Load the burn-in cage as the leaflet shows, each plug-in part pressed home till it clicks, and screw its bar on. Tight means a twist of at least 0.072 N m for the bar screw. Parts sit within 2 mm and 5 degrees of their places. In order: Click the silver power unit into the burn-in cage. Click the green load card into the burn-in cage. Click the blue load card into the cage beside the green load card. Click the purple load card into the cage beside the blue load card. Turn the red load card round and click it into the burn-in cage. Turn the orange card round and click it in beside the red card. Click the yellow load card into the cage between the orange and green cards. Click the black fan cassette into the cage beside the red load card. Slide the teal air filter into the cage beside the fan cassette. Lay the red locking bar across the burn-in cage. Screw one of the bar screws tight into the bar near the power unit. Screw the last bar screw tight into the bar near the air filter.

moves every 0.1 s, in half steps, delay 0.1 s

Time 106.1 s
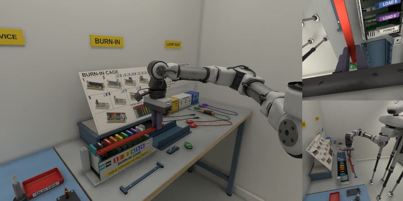C517 R503577405501600500430500571015e591530420

R418502584
R421506580
R429512573
R452524549
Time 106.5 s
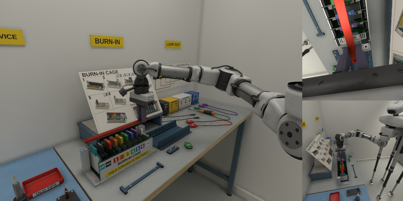C517 R487578421501600500430500571015e576530418

R479534523
R495526507
hold
hold
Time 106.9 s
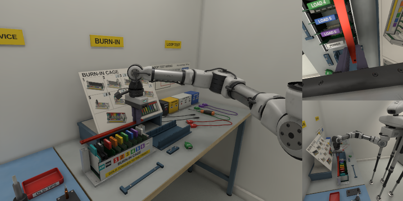C517 R484583424501600501430500571015e574533418

hold
R502508499498500501500
R504518498
R504526498
R502528499
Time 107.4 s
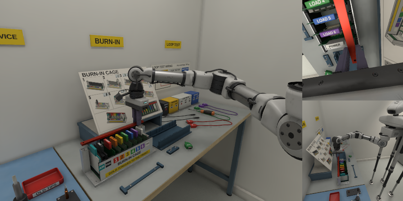C517 R485586424501600501430500571015e575534419

R500526500
R498522501
R500514500
hold
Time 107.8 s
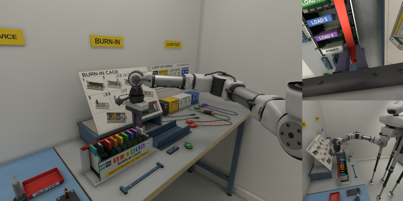C517 R485590424500600501429500571015e575536419

hold
R500502500
R500500500499500498510
R500500500499500498509
hold
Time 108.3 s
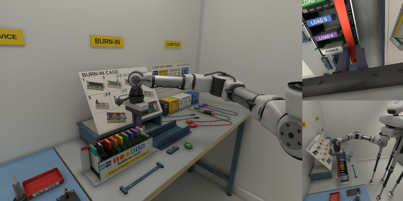C517 R485590424501600500429500571025e574536419

hold
hold
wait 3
R500484500
R502466499
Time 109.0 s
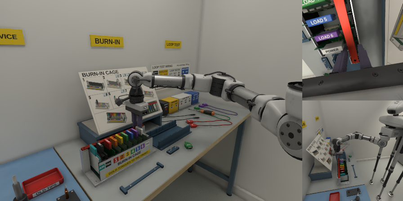C517 R485590424501600500429501571024e574536419

R506442499500498500500
R514434497500490500500
R538450490500458500500
R564480483501422502493
